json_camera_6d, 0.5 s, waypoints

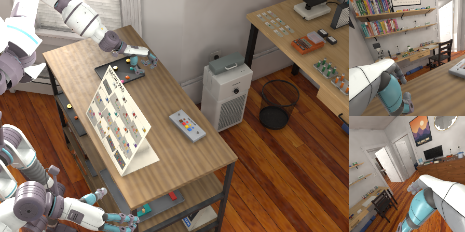R -168 268 1340, 59 -2 81, 69 53 -49, 119, tips 21 -14 152, 30 130 154, 6 130 155. L -136 -234 2340, 34 78 53, -91 42 -3, 15, tips 24 -33 134, 26 -83 135, 9 -54 92. Base. Camera 1702, 2 -66 -75
{"right": {"position": [-0.168, 0.268, 1.340], "rotation": [0.417, -0.848, -0.326, 0.692, 0.530, -0.491], "gripper": 0.119, "thumb": [0.021, -0.014, 0.152], "index": [0.030, 0.130, 0.154], "middle": [0.006, 0.130, 0.155]}, "left": {"position": [-0.136, -0.234, 2.340], "rotation": [0.247, 0.466, -0.849, -0.907, 0.419, -0.034], "gripper": 0.015, "thumb": [0.024, -0.033, 0.134], "index": [0.026, -0.083, 0.135], "middle": [0.009, -0.054, 0.092]}, "base": [0.000, 0.000, 0.000]}

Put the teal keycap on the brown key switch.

{"right": {"position": [-0.167, 0.269, 1.340], "rotation": [0.420, -0.847, -0.325, 0.691, 0.531, -0.491], "gripper": 0.119, "thumb": [0.021, -0.014, 0.152], "index": [0.030, 0.130, 0.154], "middle": [0.006, 0.130, 0.155]}, "left": {"position": [-0.233, -0.289, 2.426], "rotation": [0.152, 0.740, -0.656, -0.979, 0.206, 0.005], "gripper": 0.015, "thumb": [0.024, -0.033, 0.133], "index": [0.025, -0.083, 0.135], "middle": [0.009, -0.054, 0.092]}, "base": [0.000, 0.000, 0.000]}
